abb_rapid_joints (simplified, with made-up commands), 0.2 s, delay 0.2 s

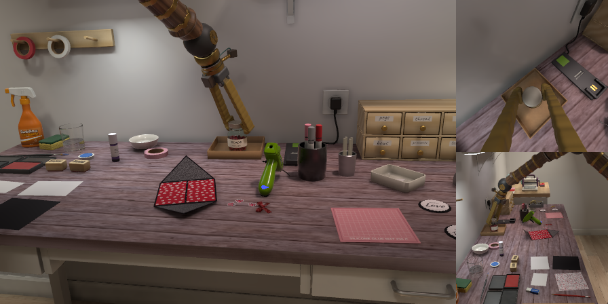R joints -23 46 78 -10 29 18, 1104 434 89, 46 10 -88, 22 -97 0, 56. Camera 347 -629 422, 53 79 -31, 82 -57 -5
MoveAbsJ [-23.1,45.5,77.7,-9.8,29.4,17.5], v10, fine, tool0;
g_MoveTo 55.7;

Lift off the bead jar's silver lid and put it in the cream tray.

MoveAbsJ [-23.1,45.5,77.9,-9.8,29.4,17.6], v10, fine, tool0;
g_MoveTo 40.3;
